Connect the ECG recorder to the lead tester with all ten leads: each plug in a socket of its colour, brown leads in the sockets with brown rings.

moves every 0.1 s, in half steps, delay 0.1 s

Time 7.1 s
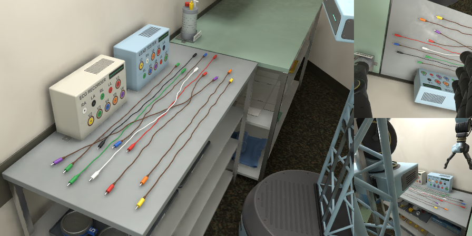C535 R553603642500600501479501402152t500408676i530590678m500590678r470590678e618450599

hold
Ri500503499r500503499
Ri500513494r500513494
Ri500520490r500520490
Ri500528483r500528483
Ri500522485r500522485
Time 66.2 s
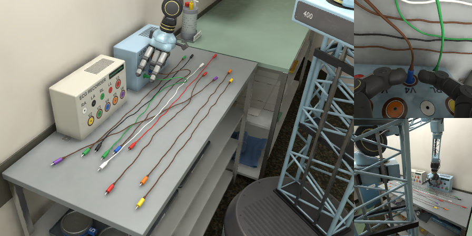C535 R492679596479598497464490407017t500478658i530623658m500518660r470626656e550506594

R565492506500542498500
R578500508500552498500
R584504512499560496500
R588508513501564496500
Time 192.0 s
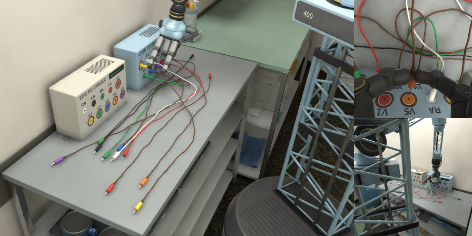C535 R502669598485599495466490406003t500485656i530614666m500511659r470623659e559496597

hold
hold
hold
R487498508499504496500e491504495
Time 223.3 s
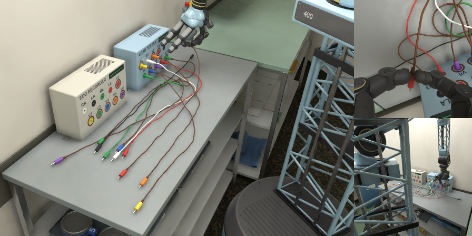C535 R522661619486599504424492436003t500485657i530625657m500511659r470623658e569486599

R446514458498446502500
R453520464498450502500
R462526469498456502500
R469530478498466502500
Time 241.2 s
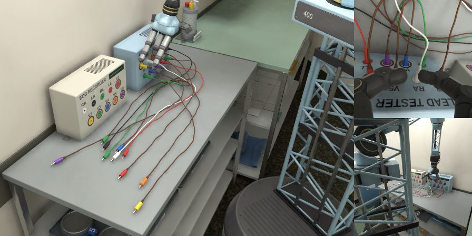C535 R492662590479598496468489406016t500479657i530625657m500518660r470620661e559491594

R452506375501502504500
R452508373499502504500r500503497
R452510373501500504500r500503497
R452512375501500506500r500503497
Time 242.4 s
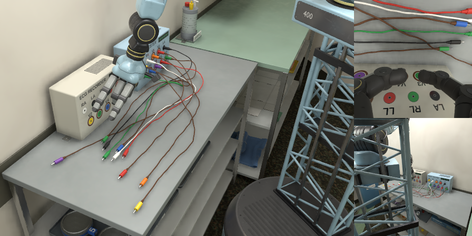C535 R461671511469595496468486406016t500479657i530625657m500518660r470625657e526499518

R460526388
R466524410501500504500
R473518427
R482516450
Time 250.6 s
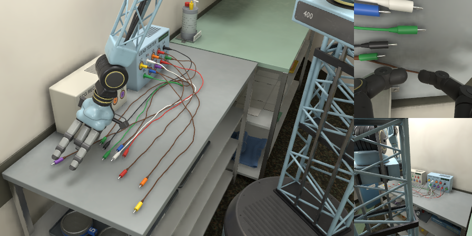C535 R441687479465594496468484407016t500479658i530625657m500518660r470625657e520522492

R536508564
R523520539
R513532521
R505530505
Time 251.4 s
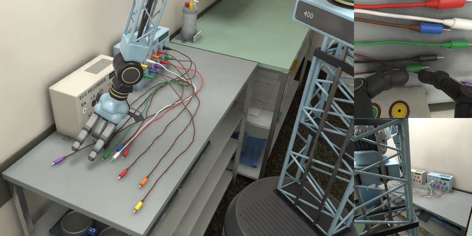C535 R449692493466594496468484407014t500481655i530625657m500518659r470625657e519522501

R500510498t500502500i500493506m500489495r500493506
Rt500506498i500493506m500483492r500493506
R497506492t500507498i500492506m500487493r500492506
R494502485t500495505i500505496m500510505r500505496
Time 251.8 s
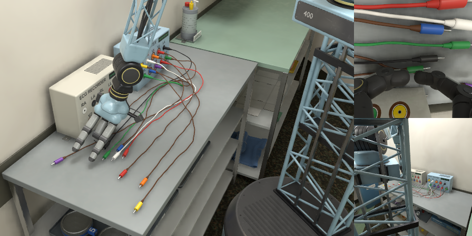C535 R449693493466594496468484407000t500485653i530619662m500506654r470619662e518523501

R493500475
R493502477
R500502502t500494504
Rt500494504
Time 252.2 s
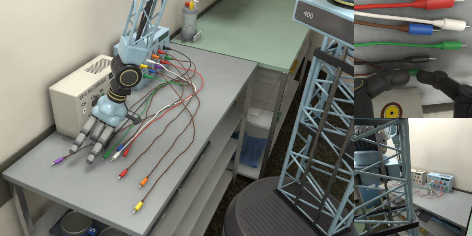C535 R448693490466594496468484407012t500482656i530625657m500518660r470624658e519523499

hold
hold
R500502498
R500502498
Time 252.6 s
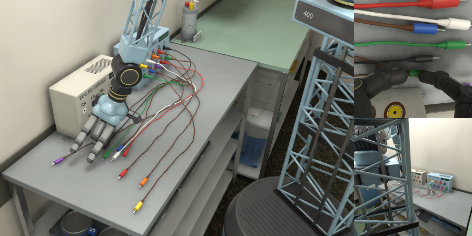C535 R448693492466594496468484407016t500479658i530625657m500519660r470624657e519523500

R497504488t500498502
R491504475
R485506460
R478504452500498498500t500499502
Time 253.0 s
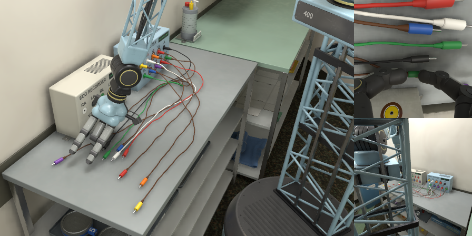C535 R448693489466594496468484407017t500478658i530625657m500519660r470624657e519524498

R471502449t500501500
R467500450500500500500
R468500452t500502499
R468500454
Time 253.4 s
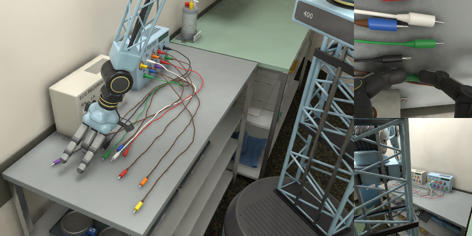C535 R441693479467594496468485407017t500478659i530625657m500519660r470624657e519528491

R468500458t500501499
R473500463
R480500470
R485498478
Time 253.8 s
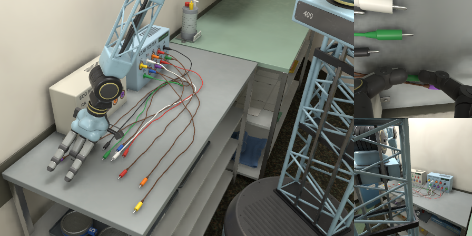C535 R436694470467594496468485407016t500479658i530625657m500519660r470624657e520532486

R491498489
hold
hold
hold
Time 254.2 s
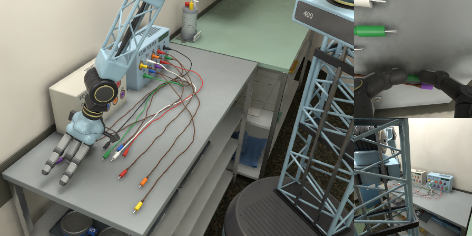C535 R434693468466594496468485407016t500479658i530625657m500519660r470624657e520533485

hold
hold
hold
hold
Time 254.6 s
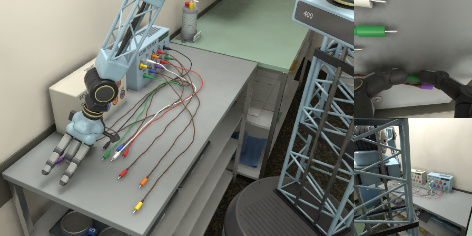C535 R434693468466594496468484407016t500479658i530625657m500519660r470624657e520533485

hold
hold
hold
hold
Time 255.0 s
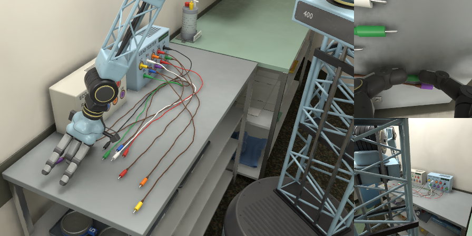C535 R434693468466594496468484407016t500479658i530625657m500519660r470624657e520533485

hold
hold
hold
R500492500500504498500
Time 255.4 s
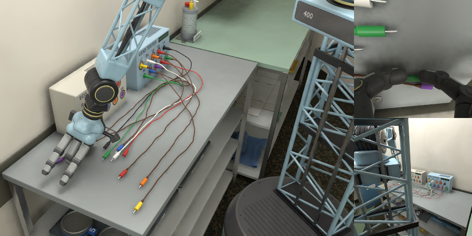C535 R434693468466594496468484407016t500479658i530625657m500519660r470624657e520533485

R500484500498506498500
R496478501498510496500
R494478501498512496500
R480484501497512494500
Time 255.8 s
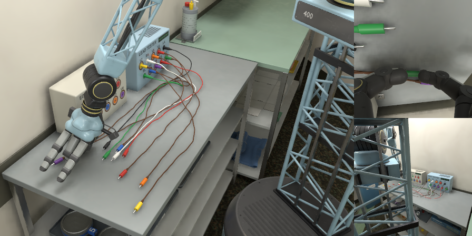C535 R433690468468595497462484409016t500479658i530625657m500519660r470624657e520530486

R466494500496512497500
R456500502496512497500
R456506500498510496500
R467514498498506498500
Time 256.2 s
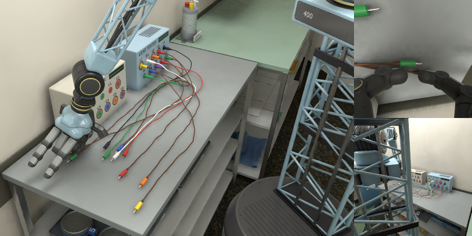C535 R427689468470595497455483413016t500479658i530625657m500519660r470624657e519534488

R484524498
R494522501500502500500
R498516500
R504508498
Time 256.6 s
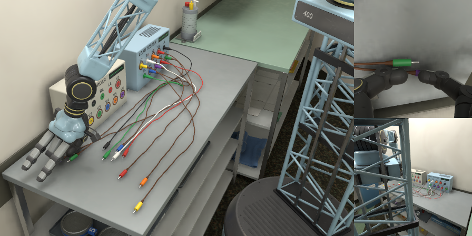C535 R423693468471596497452483414016t500479658i530625657m500518660r470624657e518541488

R508506497
R514506496
R517506494
R521504491m500500502
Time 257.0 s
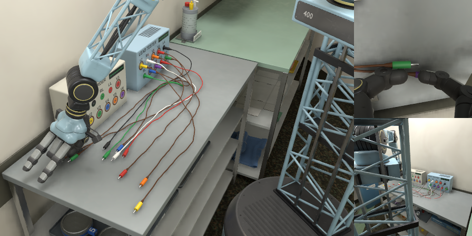C535 R425693467471596497452483414016t500480657i530625657m500519660r470624657e518540487

R519502490m500500501
R517502492
R515502494t500499501m500500499
hold
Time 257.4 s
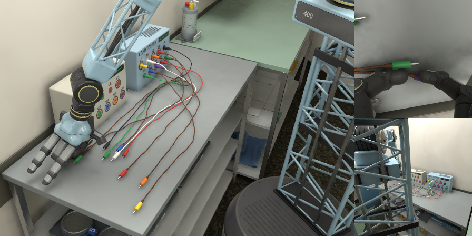C535 R428693466471596497452483414016t500480657i530625657m500519661r470624657e519539485

hold
hold
hold
R502504500
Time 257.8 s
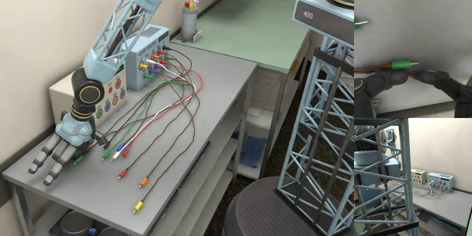C535 R429693466471596497452483414016t500480657i530625657m500519660r470624657e519538485

R500506500
R496506501t500498501
R490506501
R480504503
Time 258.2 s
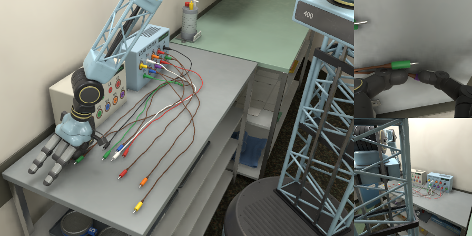C535 R428694466471596498452483414016t500479657i530625657m500519660r470624657e519539485

R472504502t500499502
R468504502
R466504500
R470506500
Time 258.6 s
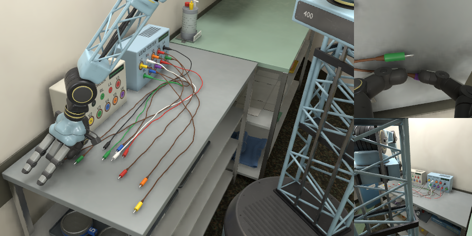C535 R422693466471596498452484414017t500479658i530625657m500519660r470624657e518543486

R476506499
hold
hold
hold
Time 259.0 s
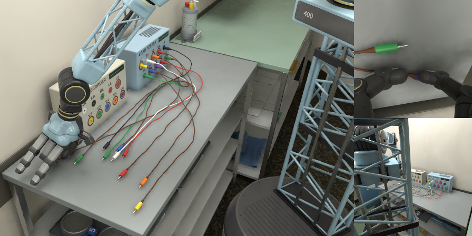C535 R419694466471596498452484414017t500479658i530625657m500519660r470624657e518546487

hold
Rt500500501
hold
R498504500t500499501m500501500
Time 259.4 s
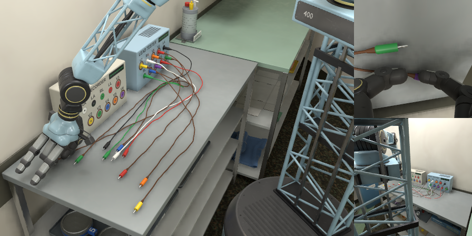C535 R419693466471596498452484414016t500479658i530625657m500519660r470624657e518546487

R498490500t500495501m500504500
R500468500t500490501m500508501
R517448510498498502500t500485500m500510500
R541436521500494502500m500511500
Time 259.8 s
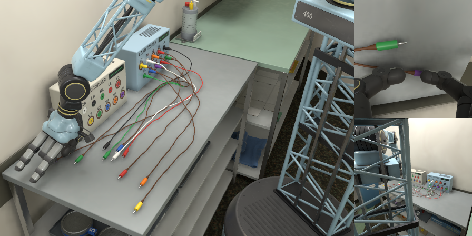C535 R420690466471596497452483414027t500473659i530625657m500524660r470624657e518543487

R572446541504490501500t500493499
R592462557506488501500t500498500
R601484568506486501500
R600498570506484501500
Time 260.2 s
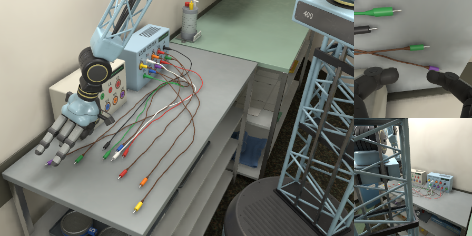C535 R437680477469595498460485410045t500465658i530625657m500533660r470624657e522519491

R585514564506484501500
R569524550504484501500
R547530534504486501500
R529528521
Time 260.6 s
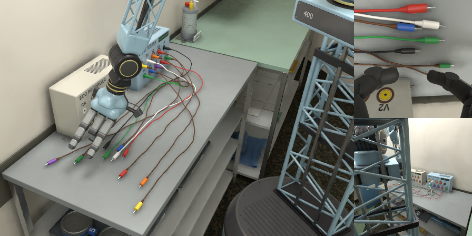C535 R451683486467594497470487406045t500465658i530625657m500533660r470624657e522514494

R513520508502496500500
hold
R500502502
hold
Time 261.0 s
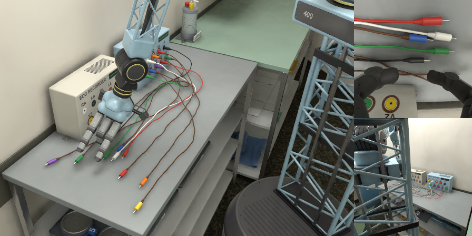C535 R454687488467594497473488405045t500465658i530625657m500533660r470624657e522516495

hold
R500508500
R500518500
R500528500
R500530500
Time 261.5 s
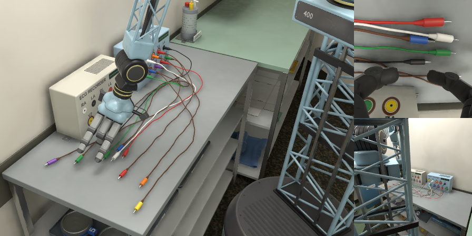C535 R454688489467595497473488405045t500465658i530625657m500533660r470624657e521517495

R502526500
R500518500
R498510496
R495508493t500499500
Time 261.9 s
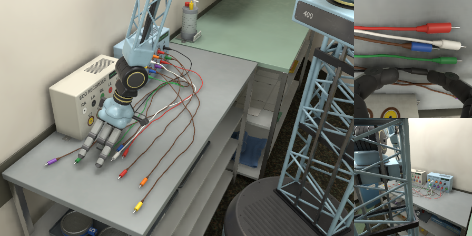C535 R454693489467594497473488405044t500465658i530625657m500533660r470624657e520522494

R492506483
R487506475
R484506468t500500501
R479506464
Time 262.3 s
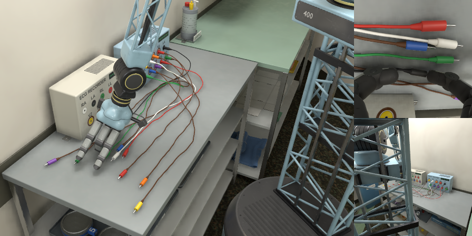C535 R452693486467595498472488405045t500464657i530625657m500533660r470624657e520523491

R482506466
R484506472t500501502m500500501
R492506481
R497506488
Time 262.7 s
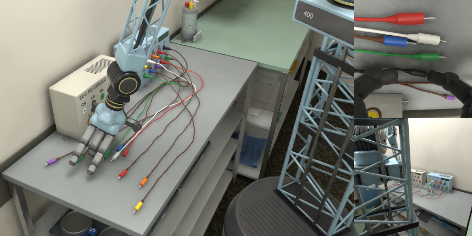C535 R448693480468595498472489405045t500464657i530625657m500533660r470624657e521525488

hold
Rt500501502
hold
R501506494498496500500
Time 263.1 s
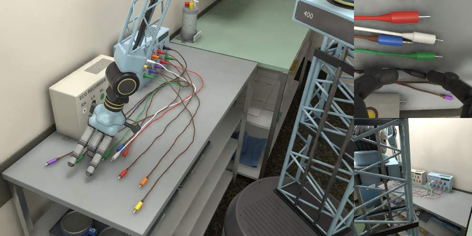C535 R448693480468595498472489405045t500464657i530625657m500533661r470624657e521525488

R503506492498490500500
R507506491498484500500
R511506491498482500500m500500499
R511506491498482500500
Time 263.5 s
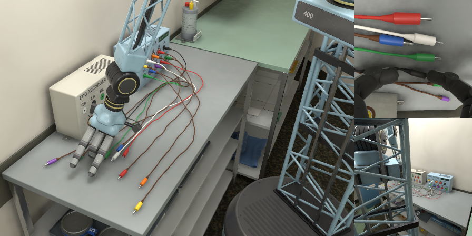C535 R449693479468595496480489403045t500465658i530625657m500533661r470624657e520524491

R511506491496484501500t500501501
R509506493496488501500
hold
hold
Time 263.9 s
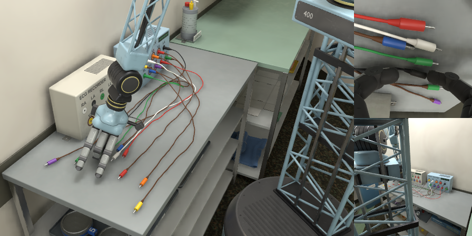C535 R450693478468595493489489401044t500465658i530625657m500533660r470624657e519524494

R503504496
R503500496498506500500
R504492498498512500500
R502482498500518500500
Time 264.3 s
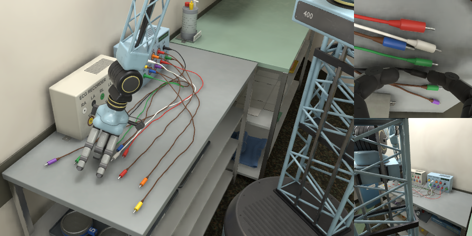C535 R451693478468594492489488401044t500466658i530625657m500533660r470624657e520523494

R502474500500520500500t500499500
R517478494500518500500t500499499
R533488490500514500500
R531510490500508500500
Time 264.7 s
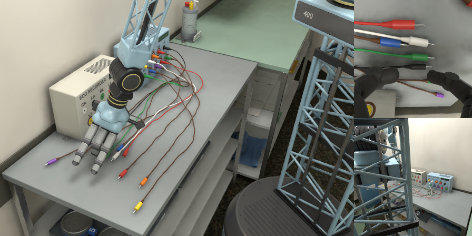C535 R452689477467594496476488404044t500465659i530625657m500533660r470624657e522519488

R519530494
R506532499
R500522500
R498508496
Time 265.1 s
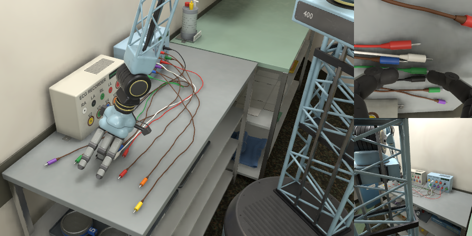C535 R456693476467594497473488405044t500465657i530625657m500533660r470624657e523522483

R497506490
R491506479m500500501
R488506469
R483506462
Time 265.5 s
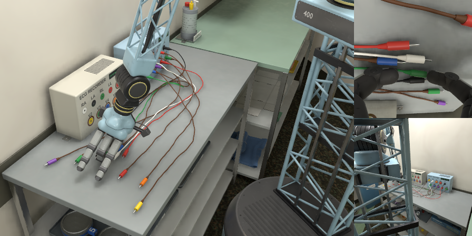C535 R456693475467594498473488405045t500465657i530625657m500533660r470624657e523523481

R478506456
R478506456t500501502
R481506458
R484506466
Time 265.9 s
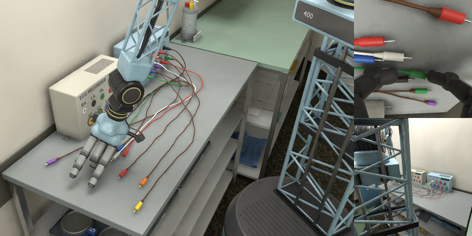C535 R451693466468595498473489404045t500464657i530625657m500533660r470624657e524526476

R487506473
R492506485
hold
hold
